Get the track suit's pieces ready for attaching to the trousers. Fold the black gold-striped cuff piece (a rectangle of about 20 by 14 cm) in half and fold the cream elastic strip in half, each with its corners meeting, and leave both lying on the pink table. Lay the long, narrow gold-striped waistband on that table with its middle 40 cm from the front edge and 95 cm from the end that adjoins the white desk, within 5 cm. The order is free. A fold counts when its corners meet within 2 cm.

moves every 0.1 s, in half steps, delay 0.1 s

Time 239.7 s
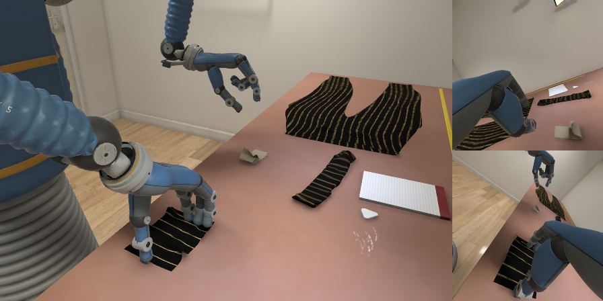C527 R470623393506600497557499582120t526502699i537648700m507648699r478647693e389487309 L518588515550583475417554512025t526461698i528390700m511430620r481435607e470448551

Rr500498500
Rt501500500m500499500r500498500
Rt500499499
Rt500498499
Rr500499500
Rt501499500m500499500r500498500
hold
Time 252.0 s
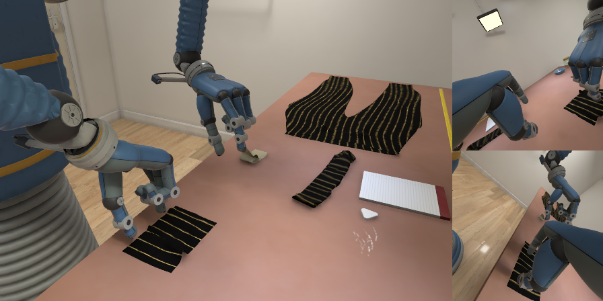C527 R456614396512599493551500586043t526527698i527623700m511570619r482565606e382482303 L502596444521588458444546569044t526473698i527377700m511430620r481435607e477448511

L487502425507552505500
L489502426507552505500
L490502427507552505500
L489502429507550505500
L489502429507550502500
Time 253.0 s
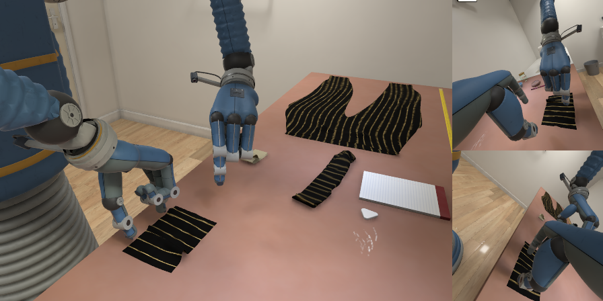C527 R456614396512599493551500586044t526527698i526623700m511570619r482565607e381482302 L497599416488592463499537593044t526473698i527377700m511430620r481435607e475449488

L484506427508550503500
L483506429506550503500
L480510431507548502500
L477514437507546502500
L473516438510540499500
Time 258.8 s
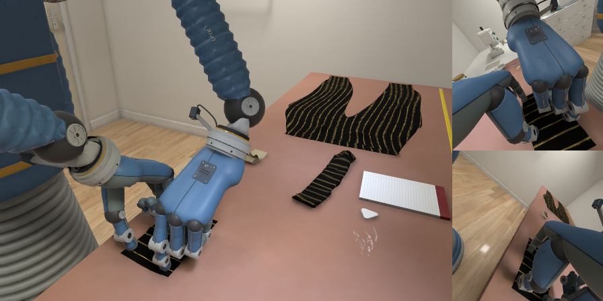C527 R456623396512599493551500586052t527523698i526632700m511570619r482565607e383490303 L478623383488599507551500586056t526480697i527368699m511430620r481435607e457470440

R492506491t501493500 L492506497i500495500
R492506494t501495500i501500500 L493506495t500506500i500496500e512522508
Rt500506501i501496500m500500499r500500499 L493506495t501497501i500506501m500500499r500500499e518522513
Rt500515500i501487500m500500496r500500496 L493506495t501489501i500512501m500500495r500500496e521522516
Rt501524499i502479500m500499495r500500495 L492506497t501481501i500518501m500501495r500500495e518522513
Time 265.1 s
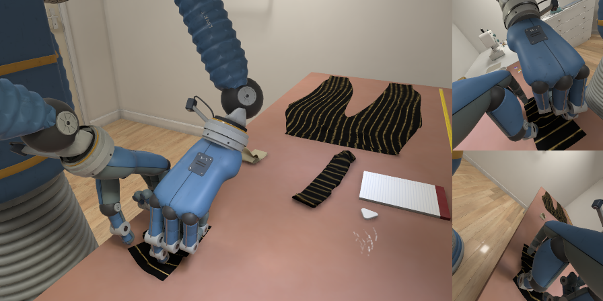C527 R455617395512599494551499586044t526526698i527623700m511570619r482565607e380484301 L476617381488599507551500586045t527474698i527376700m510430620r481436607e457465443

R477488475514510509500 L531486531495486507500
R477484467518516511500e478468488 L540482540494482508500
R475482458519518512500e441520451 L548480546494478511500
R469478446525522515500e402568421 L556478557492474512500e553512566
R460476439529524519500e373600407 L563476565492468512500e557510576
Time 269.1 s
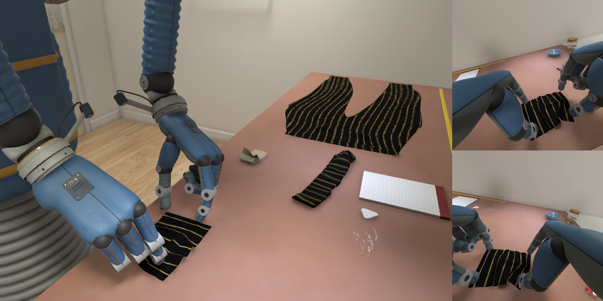C527 R458615376523594525574500433045t526526698i527623700m511570619r482565607e404453347 L475617408484594469412501547045t527474698i527376700m510430620r481436607e465451462

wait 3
R500496497
hold
R502496496
hold
hold
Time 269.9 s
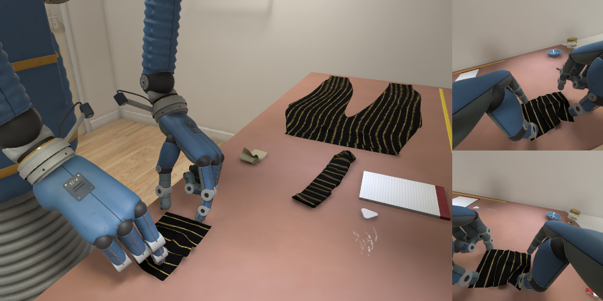C527 R459615375523594525574500433045t526526698i527623700m511570619r482565607e403453346 L475617408484594469412500547045t527474698i527376700m510430620r481436607e465451462

hold
R497512503500502500500 L499508496501496499500
R498526504 L499520493501494499500
R497538506500504500500 L499530490
R498538504 L499530493501496499500
R498534504 L499528496
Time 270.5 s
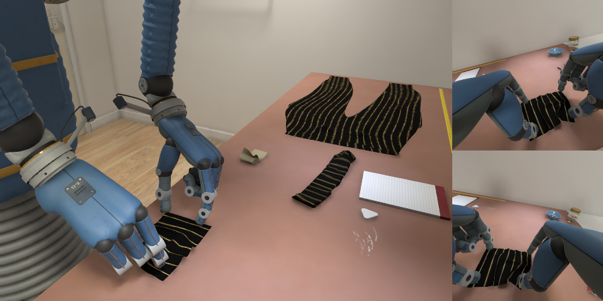C527 R459617376523594525574500433045t526526698i527623700m511570619r482565607e405456346 L476619407485594469411500545045t527474698i527376700m510430620r481436607e464453460

R499526501 L497522500501498499500
R499518501
hold
L497510500
Lt499501500
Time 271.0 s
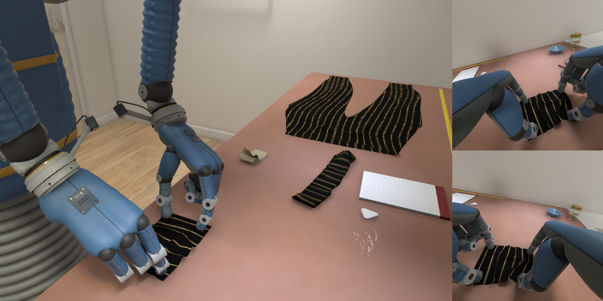C527 R459623376523594525573500432045t527526698i527623700m511570619r482565607e406461346 L476623407485594469410500544045t527474698i527376700m510430620r481436607e465456458

hold
Ri500501500
hold
R496506498499494499500 Lt498500500i499499500
R495506494499488499500
R492506488499480499500
R489506483499474499500
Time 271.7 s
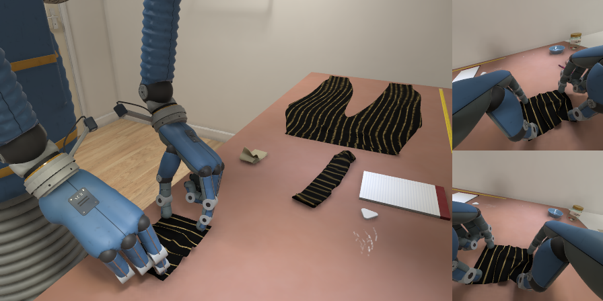C527 R459623376522594526575500434045t529525698i527623699m511570619r482565607e406461346 L476623406485594470410500544045t527475698i527377700m510430620r481436607e464456458

R488506478500472500500t496501501i499502501 Li499498500
R487506474500472500500i499503501
R485506473500472500500t494501500
R484506471500474500500t494500499i499504500 Lt497499500
R484506474500476500500t493500499
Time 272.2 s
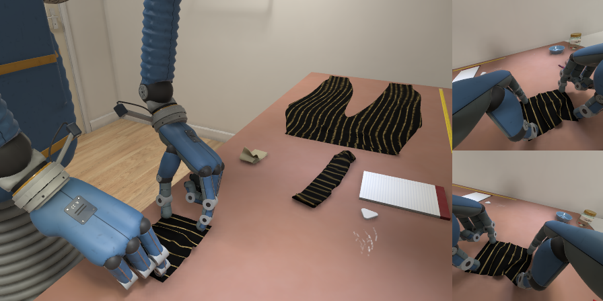C527 R458623373518594529586500449044t529526699i527623700m511570619r482565607e402460337 L476623406485594470410500544045t527475698i526377700m510430620r481436607e464456458

R485506475500480500500t493500499i499503500
R488506481500486500500 Li499497500
Ri499502500
hold
Rt495499500i499501500
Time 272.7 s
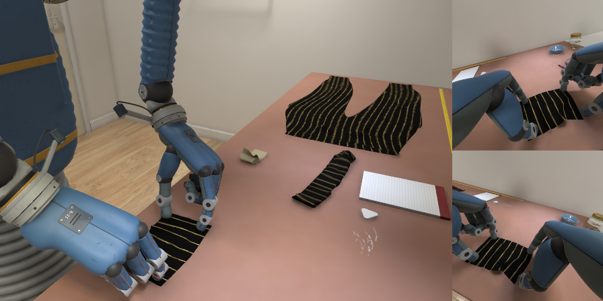C527 R456623369514594532591500458045t526527698i527625700m511570619r482565607e397460329 L476623406485594470410499544045t526474698i526377699m510430620r481436607e464456458

hold
Ri499500500
R496504498 Li500497501
R496494498
R497482503497500500500i499499500
R505476520496502496500t496499500i499499499
R514474542496506493500t500499500i500499499
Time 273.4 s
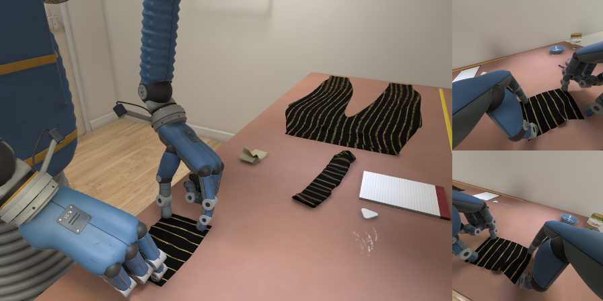C527 R456622369514594531591500458045t522526698i525625700m511570619r482565607e397460329 L476622406485594470410500544045t526474698i527377700m510430620r481436607e464456458

R520482557495508491500t504500500i501499500
R522492562495510491500
R518504549496508493500t503500500
R513512534 Li499497500
R508518517t501500500
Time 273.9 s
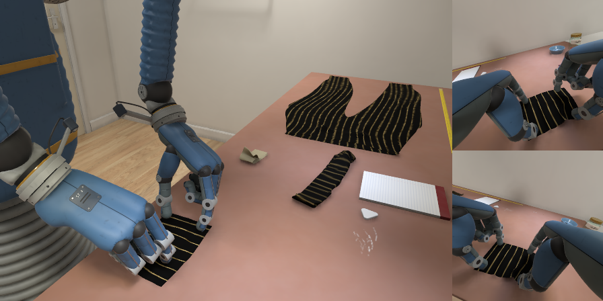C527 R460620378520594528588495453045t526526698i527624700m511570619r482565607e402459339 L476622406485594470410500544045t526474698i527376700m510430620r481436607e464456458

R504520507
R497514497
R492508491
R488508484499500499500 Li499497499
R485506481
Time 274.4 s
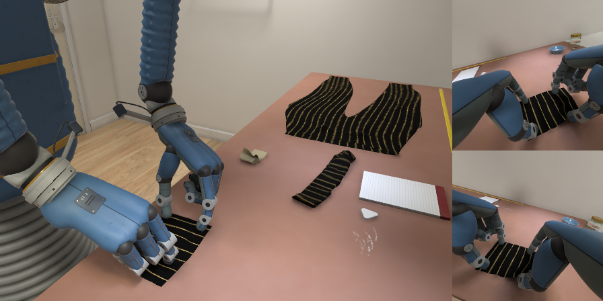C527 R460622379520594528588495453044t529526698i527624700m511570619r482565607e404462340 L476622406485594470410500544045t526474698i526376700m510430620r481436607e464456458

R484506480
R482504478t494499500 Li500499500
R482504478t493499500
R484504477t492499500 Li500500501
R484504477t491499500
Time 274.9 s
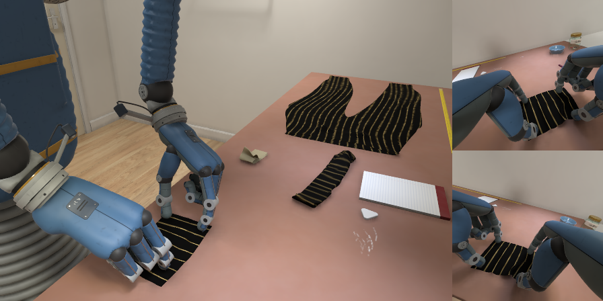C527 R458622375521594528588495453044t530527698i527624700m511570619r482565607e403462337 L476623406484594470410499544046t527474698i526375699m510430620r481436607e464456458

R484506477 Li500500501
R484506477t491498500 Lt497499500
R485506478t491498500
R487506483 Li500501500
Rt491498500
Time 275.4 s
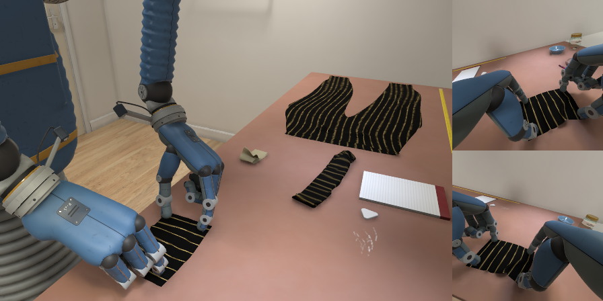C527 R456622372521594528588495453044t528527698i527624700m511570619r482565607e401462334 L476622406485594470410500544046t527475698i526376700m510430620r481436607e464456458

Rt491498500 Lt497498500
Rt490498500
Rt490497499 Lt498498500
hold
R494504497
R493490495
R492476494
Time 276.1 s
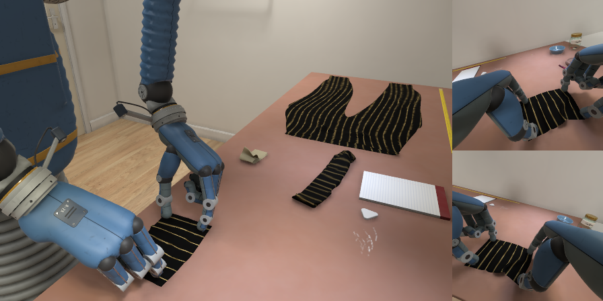C527 R456622371520594528588495452045t526526698i527624700m511570619r482565607e400461333 L476622406485594470410500544046t527475698i526376700m510430620r481436607e464456458

R490468495496492496500 Lt498497501
R492464497496482496500t502500501
R490470498493472495500t507501501 Lt499497500
R490478498492462497500t507502501 L496510501499500499500
R489482497489456497500
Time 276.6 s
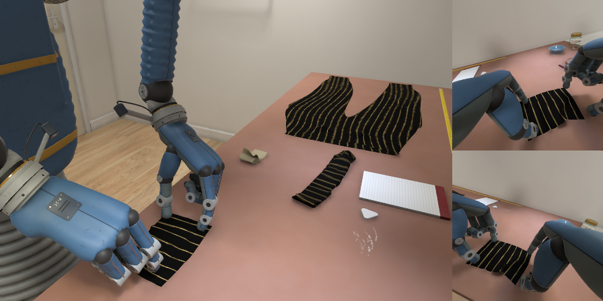C527 R454618370520594527591493459046t522524698i527624700m511570619r482565607e398457331 L476622406484594470410499544046t527474699i526376700m510430620r481436607e464455458

R487486495489452497500t502501500 Lt499498500
R486486497489450497500
R486486497490450495500 Li500502499
R486486497490450495500 Lt499499500
R487488498490450495500 Lt500499500
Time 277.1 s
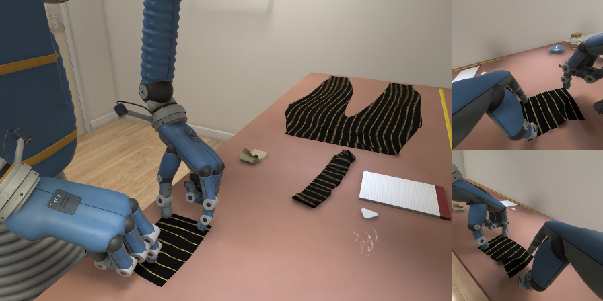C527 R452615369515595526598489485045t526526698i527624700m511570619r482565607e392454326 L476622406485594470410499544046t527474698i526376700m510430620r481436607e464456458

R489490500490452495500 L496510501
R489492500489452497500
R487494504489452497500 Li500500501
R489494502489452497500
R490496507487452498500
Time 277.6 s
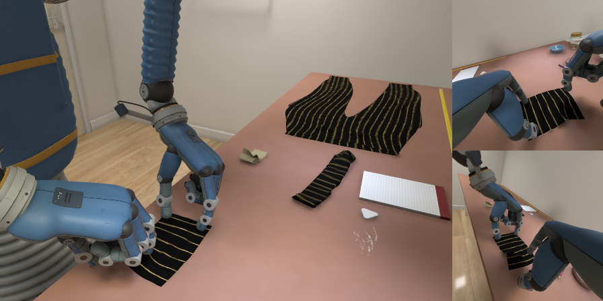C527 R450614369509597523597486518045t526526698i527624700m511570619r482565607e386453318 L476623406484594470410499544045t527474698i527377699m510430620r481436607e465455459

R491498505483454499500 Lt500500499
R491500508482454501500 Li500499500
R491502511480454502500e491516481 Li500498500
R491504514480454502500e492522480 Lt500500501
R494506514479456501500e511512503 Li499497500
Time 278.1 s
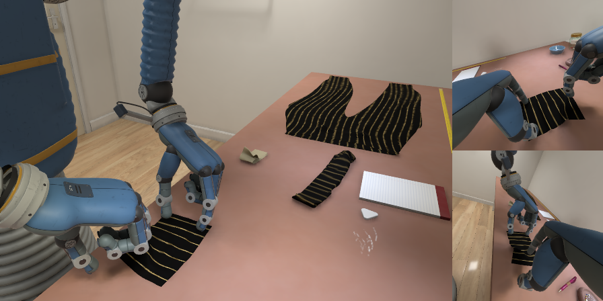C527 R448614370503599514585490552045t526526698i527624700m511570619r482565607e382454313 L476623407485594470410500544045t527475697i527378700m510430620r481436607e464456458

R494508514479456501500e535496541 Lt500500501
R495510515479456501500
R494510517482456501500
R491510517480458502500
R492510512483464502500 Lt501500500i499497501
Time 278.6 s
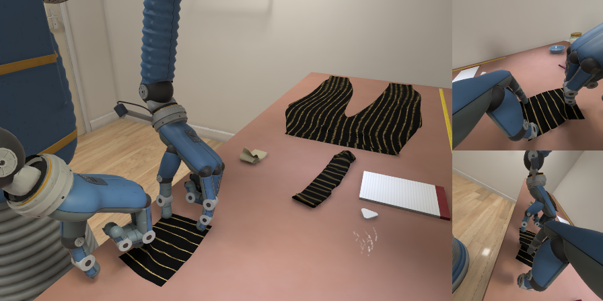C527 R447616371500600501566500575045t526526698i527624700m511570619r482565607e387453320 L476623406484594470410499544045t527474698i527377699m510430620r481436607e464456458

R493510510486472502500 Li499496501
R493516507491482503500
R494522505
R496528504
R496530501 Li499496500
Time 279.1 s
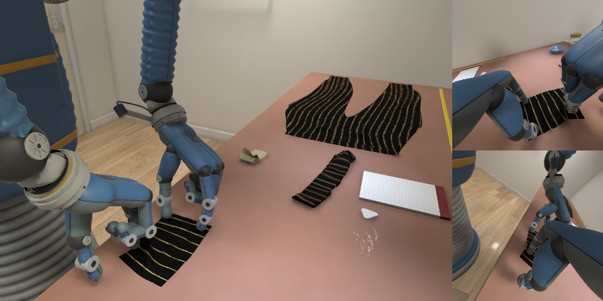C527 R446618372500600493551506585045t526526698i527624700m511570619r482565607e395450334 L476623407485594470410500544045t528474698i527377700m510430620r481436607e464456458

R494522497e508530488
R492510491e502518487 Li499495500
R489508485
R488508481i500501500
R487508480
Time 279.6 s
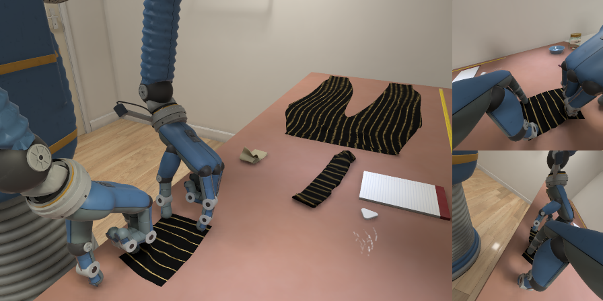C527 R445622372500600493551506586045t526526698i526625700m511570619r482565607e396453331 L476623407485594470410500544045t528474698i526377700m510430620r481436607e465456458

R487506477i500497500
R485506478
R484506477i500494500
R485506478i501494500 Lt501500501i499495500
R485506478i501493500
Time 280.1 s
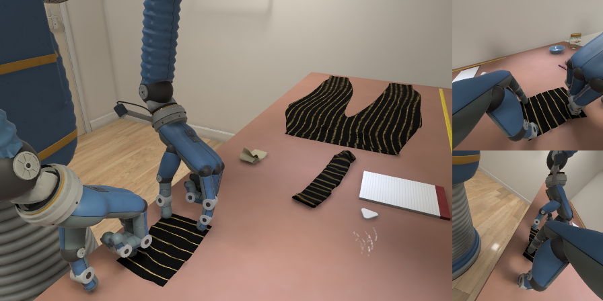C527 R444622369501600494551505586047t526526698i526627700m511570619r482565607e394453329 L476623407485594470410500544045t528474698i526377700m510430620r481436607e465456458

Lt501500500
Ri501493500
Li499497500
R493506495 Lt501500500
Li499498500
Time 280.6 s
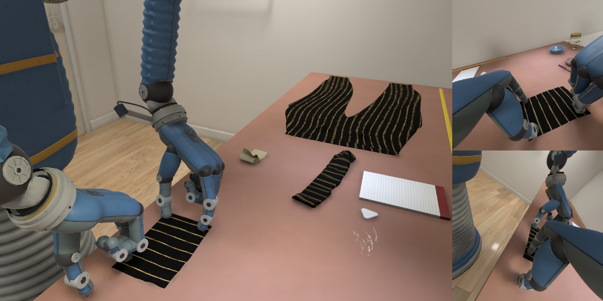C527 R443622367501600494551505586045t526526698i526624700m511570619r482565607e393453328 L476623407485594470410500544046t528475698i526375700m510430620r481436607e465456458

Ri501495500
R493504495 L496506501
R494496497 L496492501i500499500
R494486497 L497476500499500499500
R494476500 L501466501499508499500
R494468503497500500500i501499500 L510458502497516497500t499500500i500501500
R494466505499500496500i500503500 L518460502496530496500t498500500i500502500
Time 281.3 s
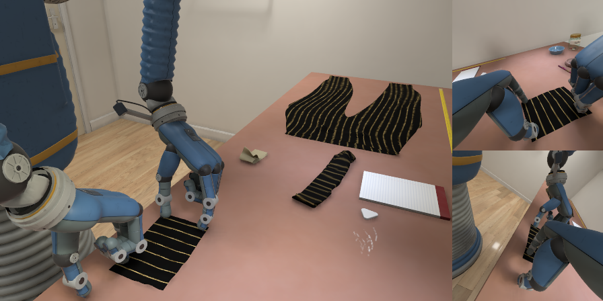C527 R442622366500600493551506586043t526526698i527620700m511570619r482565607e393451329 L476622406485594470410500544047t529475698i526374700m510430620r481436607e464454459

R494472505500498492500i499504500e476496468 L525466504495540494500
R493478507502498487500e463510442 L532472503495546494500
R493480507505496485500e453520426 L537472504495550491500
R491482505503496483500e448526420 L537474504493550493500
R490482507506496483500 L535472503493552493500
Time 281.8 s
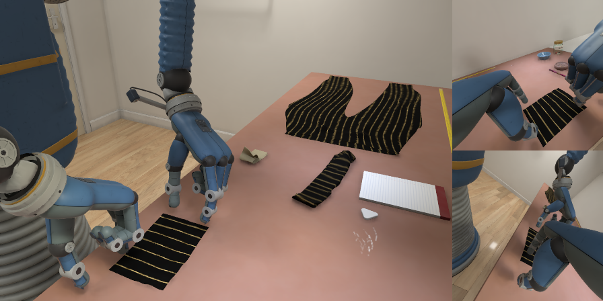C527 R442616366504600492550505586045t526526698i526623700m511570619r482565607e387449322 L480616406482594471422504562046t527475698i526375700m510430620r481436607e469451472

R490482510505498482500 L534474501493552493500e552532627
R490484510506498483500 L533476500492550491500
R491486514506498483500 L533480500492548491500
R491486511506498483500 L530482497492546491500e536550589
R489492524505494485500e420598411 L530486494495544491500e520536530
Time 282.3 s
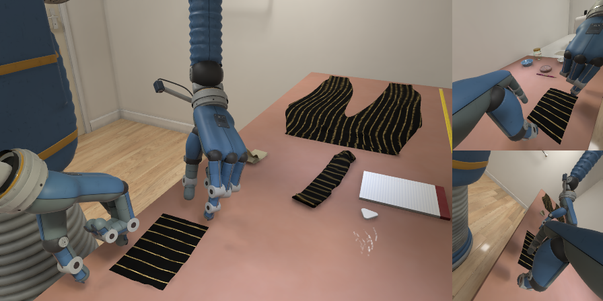C527 R441613368516599495548497587045t526526698i526623700m511570619r482565607e372457303 L486611406476594476450510586046t527475698i526376700m510430620r481436607e478454494

R493492525501496486500e418614415 L526488490496544493500e503520468
R500496530499496487500e436614434 L521490481500546494500e489510420
R507498529496498487500e454606453 L514494476502548496500
R514500530496500487500e471592469 L511498474504550496500
R516502532498498489500e487578483 L507500469506550497500
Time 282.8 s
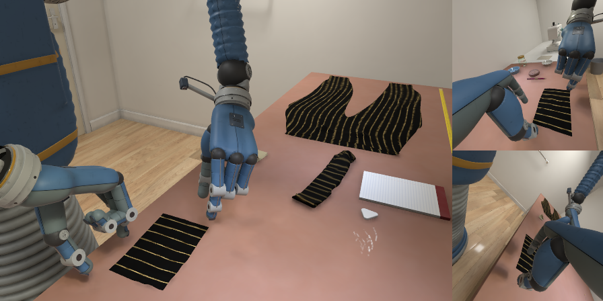C527 R442612372523597495545494589045t526526698i526623700m511570619r482565607e356477287 L491609404474595481479514597046t527475698i526376700m510430620r481436607e479457492

R517504533496498490500e503564494 L503502468507552496500
R519504535e511554500 L498502466507552496500
R521506540496498496500e532536511 L494504464506552495500
R526506549e547530522 L491506464506550495500
R533506554497496500500e564518531 L480508458505544493500
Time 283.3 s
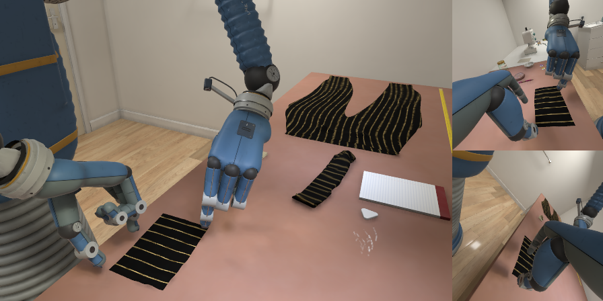C527 R445613377528596492544494589045t526526698i526623700m511570619r482565607e355490285 L492610398471596493513511599046t527475698i526376700m510430620r481436607e474462472

R536508557496496501500e571512538 L468514451507536490500
R535508558e576506544 L447518443508528488500
R536508557496498501500e576504547 L432522438508520485500
R532506555497498503500e569504545 L426522443508516485500e460506436
R532504549496498501500e564504542 L433518451505510487500e468506453
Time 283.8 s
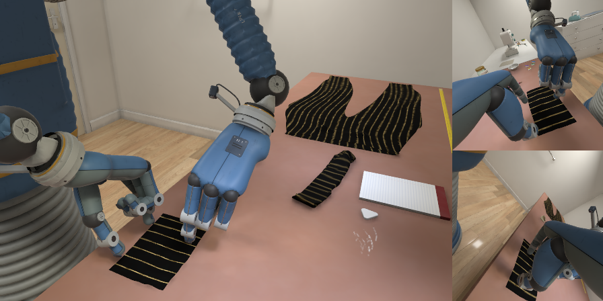C527 R452615386526596490543498590045t526526698i526623700m511570619r482565607e367493291 L486613390476597505537505593046t527475698i526376700m510430620r481436607e468466456

R523504539e548504534 L449514468503506492500e480510470
Re532502522 L470506482500504494500
hold
hold
hold
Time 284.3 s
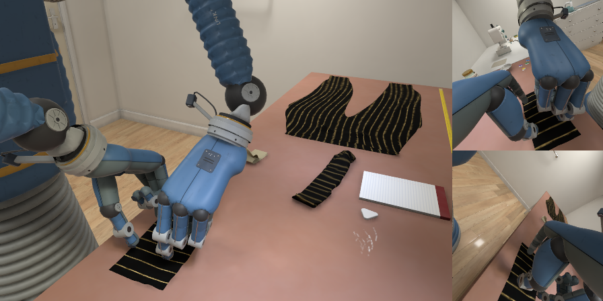C527 R457616393525596488542500591045t526526698i526623700m511570619r482565607e375493296 L477616383482598509542500591046t527475698i526376700m510430620r481436607e463464450

hold
hold
hold
hold
R497498506
hold
